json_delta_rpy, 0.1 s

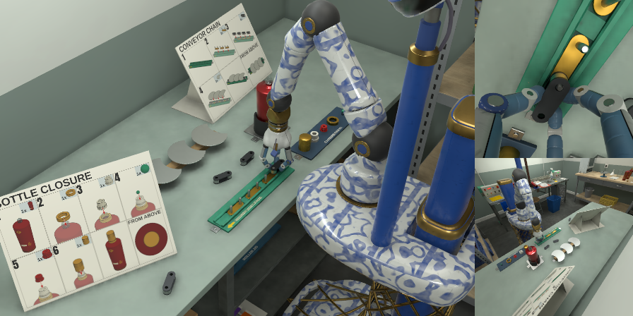R 384 -55 32, -1 0 -100, 100 -6 -1, 20, tips 0 -20 147, 14 9 145, -14 10 145. Base. Camera -360 1182 1253, 45 -62 -64, -81 -59 0

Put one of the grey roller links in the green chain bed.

{"arm": {"grip": 0.15, "thumb": {"thumb_x": 0.0, "thumb_y": -1.1, "thumb_z": -0.9}, "index": {"index_x": 2.0, "index_y": 1.1, "index_z": 0.1}, "middle": {"middle_x": -1.0, "middle_y": 0.1, "middle_z": 0.1}}}
